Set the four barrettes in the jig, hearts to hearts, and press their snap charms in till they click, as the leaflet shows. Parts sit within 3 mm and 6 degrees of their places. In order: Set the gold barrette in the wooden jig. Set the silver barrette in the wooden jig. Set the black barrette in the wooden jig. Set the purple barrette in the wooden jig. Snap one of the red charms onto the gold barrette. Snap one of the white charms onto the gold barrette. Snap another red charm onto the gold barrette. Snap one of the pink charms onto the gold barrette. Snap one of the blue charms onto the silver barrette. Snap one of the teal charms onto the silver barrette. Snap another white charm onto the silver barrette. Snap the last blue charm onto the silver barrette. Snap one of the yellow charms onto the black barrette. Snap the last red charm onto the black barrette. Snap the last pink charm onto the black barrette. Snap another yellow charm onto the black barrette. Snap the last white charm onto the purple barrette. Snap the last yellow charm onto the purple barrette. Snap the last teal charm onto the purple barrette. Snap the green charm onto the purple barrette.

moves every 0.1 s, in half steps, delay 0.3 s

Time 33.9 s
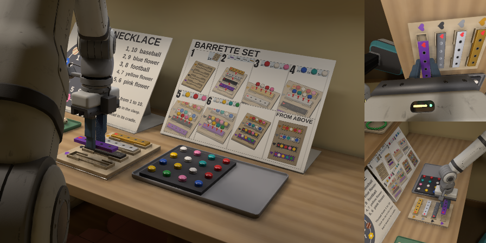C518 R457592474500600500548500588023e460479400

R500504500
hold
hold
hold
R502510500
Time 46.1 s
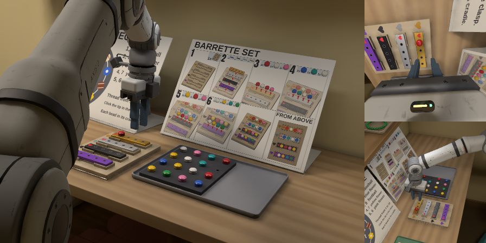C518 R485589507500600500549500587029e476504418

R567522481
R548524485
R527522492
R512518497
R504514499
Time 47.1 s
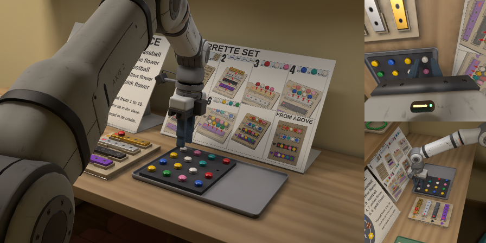C518 R510596501500600500549500587029e487506417

R498512498
R498522498
R500522498
R500512500
R500506500
R500502500
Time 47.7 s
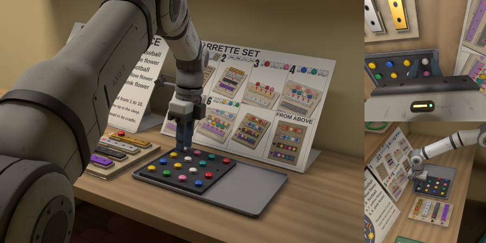C518 R510600501500600500549500587029e487507417

hold
hold
hold
R500500500500500500471
hold
hold
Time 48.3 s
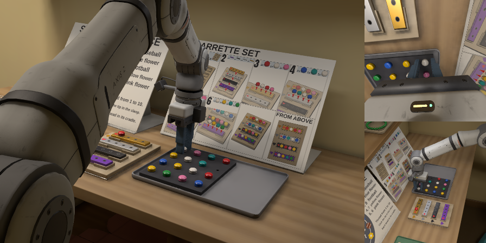C518 R510600501500600500549500587029e487507417

hold
R500496500
R500488500
R496474501
R478460503
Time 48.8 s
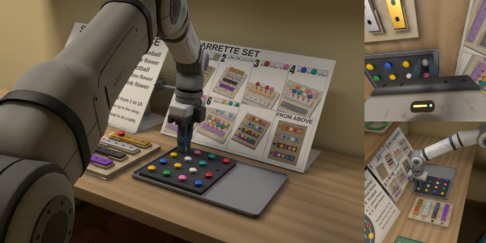C518 R510600501500600500549500587017e487507417

R459452509
R436458515
R420470518
R413482522
R413488522
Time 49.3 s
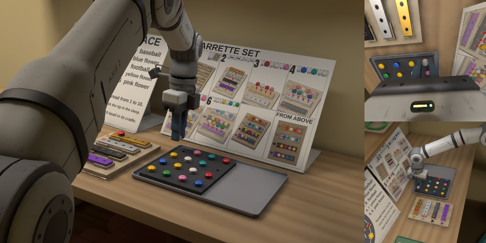C518 R500590503500600500549500587017e483503416

R416496519
R424498517
R442506513
R459510509
R477516505
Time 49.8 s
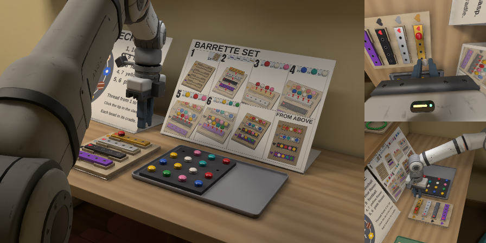C518 R480588508500600500549500587017e471504418

R488516503500500500500
R496514501
R500508500
hold
hold
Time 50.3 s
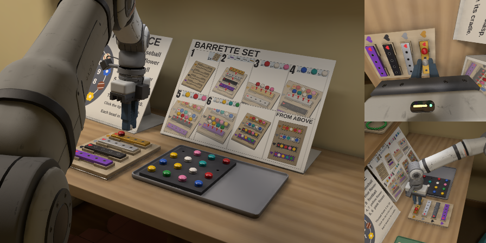C518 R473592509500600500549500587017e468507420

R500500500
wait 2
R500510498
R500520498
R500520500
R500516500
R500516500
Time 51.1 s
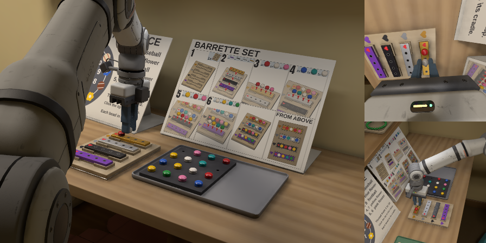C518 R473595509500600500549500587017e468507420

R500518500
R500522500
R500528500
hold
hold
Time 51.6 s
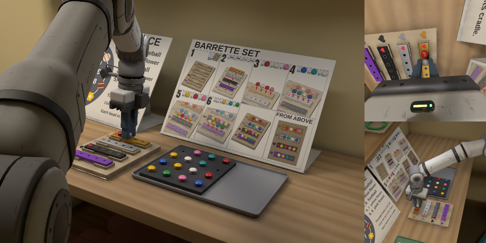C518 R473597509500600501549499587017e468509421

R500514500
R500502500
R500500500
hold
hold
R500500500500500500512
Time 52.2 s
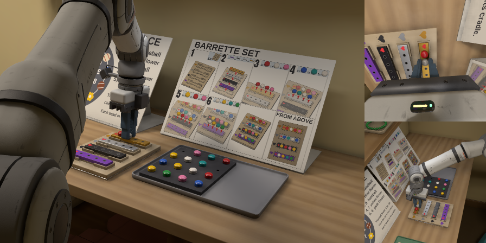C518 R473597509500600500549500587017e468509421

hold
hold
hold
hold
hold
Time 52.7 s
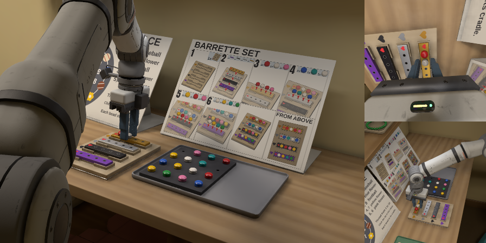C518 R473597509500600500549500587029e468509421

R500492500
R500478500
R513468495
R534466486
R561472478
R581480469
R594488464
